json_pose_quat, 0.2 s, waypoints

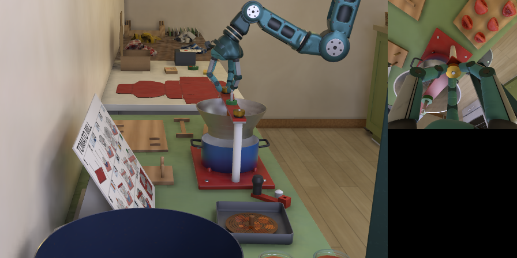R 399 188 976, 0 0 -100, -75 -66 0, 22, tips 0 -18 151, 20 11 151, -14 8 150. Base. Camera -388 1666 1356, 50 -82 -30, -85 -53 2
{"arm": {"position": [0.399, 0.188, 0.976], "rotation": [0.000, 0.911, -0.413, -0.001], "gripper": 0.022, "thumb": [0.000, -0.018, 0.151], "index": [0.020, 0.011, 0.151], "middle": [-0.014, 0.008, 0.150]}, "base": [0.000, 0.000, 0.000]}

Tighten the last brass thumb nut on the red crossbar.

{"arm": {"position": [0.400, 0.184, 0.976], "rotation": [0.000, 0.908, -0.419, 0.000], "gripper": 0.023, "thumb": [0.000, -0.020, 0.151], "index": [0.020, 0.012, 0.152], "middle": [-0.016, 0.009, 0.150]}, "base": [0.000, 0.000, -0.001]}
